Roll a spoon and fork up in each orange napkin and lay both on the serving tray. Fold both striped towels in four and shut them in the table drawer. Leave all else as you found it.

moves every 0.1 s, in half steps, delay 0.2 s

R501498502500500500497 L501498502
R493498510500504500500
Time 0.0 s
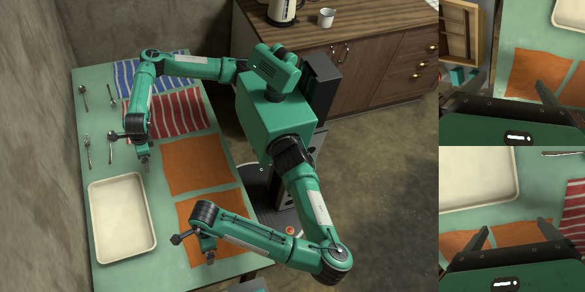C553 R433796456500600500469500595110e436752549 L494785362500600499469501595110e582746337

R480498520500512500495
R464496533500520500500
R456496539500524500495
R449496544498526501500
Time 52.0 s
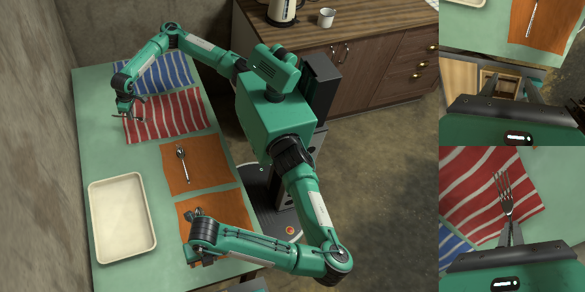C553 R409814521500600500490500400006e448761604 L494775346500600500595500531060e583748337

R559498415500466500500
R561498414498466501500
R561498414497468499500
R559498415499468498500e472492423
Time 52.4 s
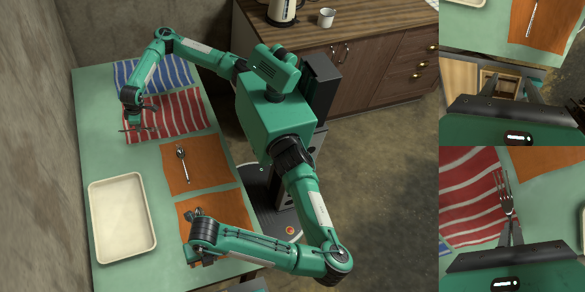C553 R421814504500600501515501401006e442760592 L494775346500600500595500531060e583748337

R554498419500468500500
R537498449498480501500
hold
R502498504
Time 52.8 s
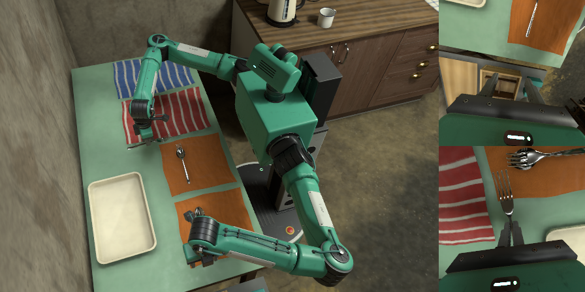C553 R432814486500600501538501407006e438759578 L494775346500600500595500531060e583748337

hold
R501498502500500500500
hold
R514498483500492500500
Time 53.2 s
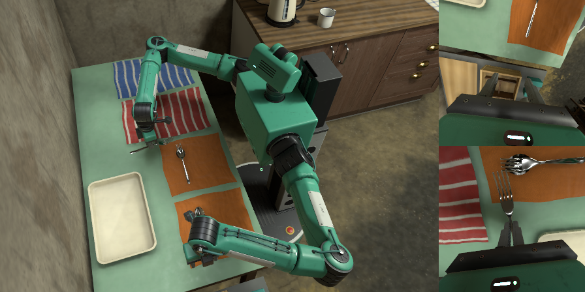C553 R433814486500600500538500408006e438759579 L494775346500600500595500531060e583748337

R537498449500480500500
R554498424500470500500
R559498415500466500500
R559498415500466500500
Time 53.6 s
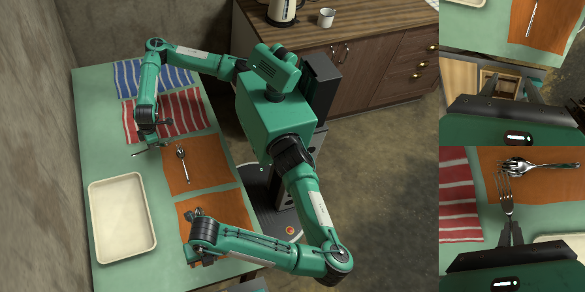C553 R438814478500600500547500412006e436759569 L494775346500600500595500531060e583748337

R560498417500466500500
R558498418500466500500
R557498420498466501500e505496406
R555498421497466499500e509494411
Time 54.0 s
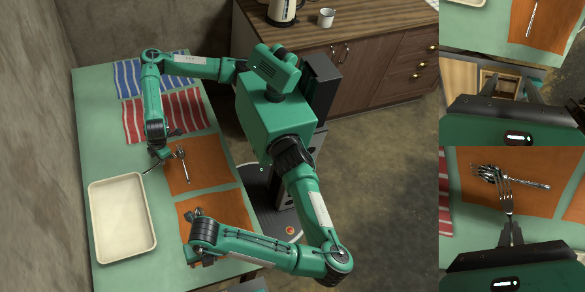C553 R450814460500600501567501426006e435759549 L494775346500600500595500531060e583748337

R554498424497468499500e512498414
R553500426500468500500e516506412
R551498427498466501500
R550498430498466501500
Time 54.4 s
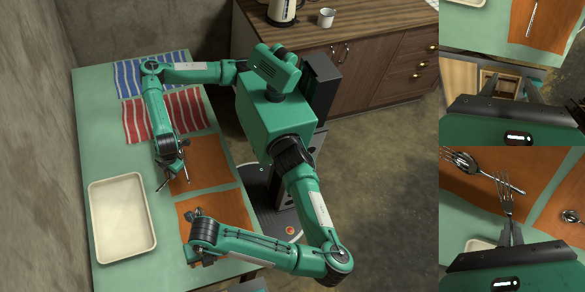C553 R461814444500600500583500444006e437758531 L494775346500600500595500531060e583748337

R547498433500466500500
R546498436500468500500
R544498437498468501500
R542498442498466501500
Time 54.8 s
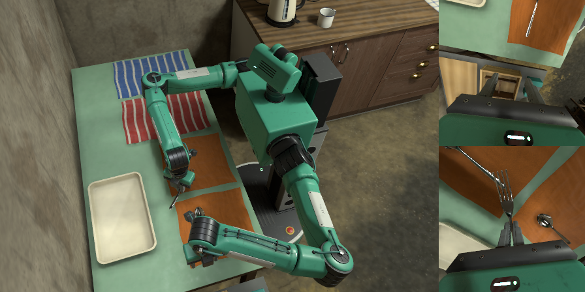C553 R471814429500600501594500466006e442759515 L494775346500600500595500531060e583748337

R539498446500466500500
R537498449500466500500
R534498452498466501500
R532500458498468501500
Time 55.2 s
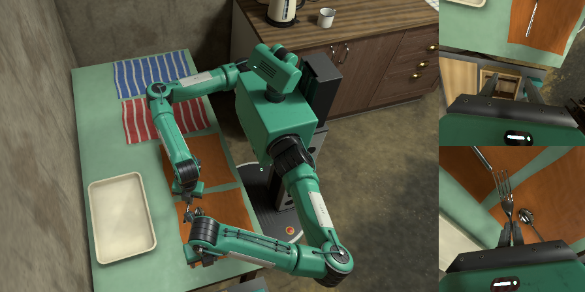C553 R480814416500600501599500490006e449759502 L494775346500600500595500531060e583748337

R528502464498468501500
R524508470500466500500
R519512474500466500500
R515518480500474500500
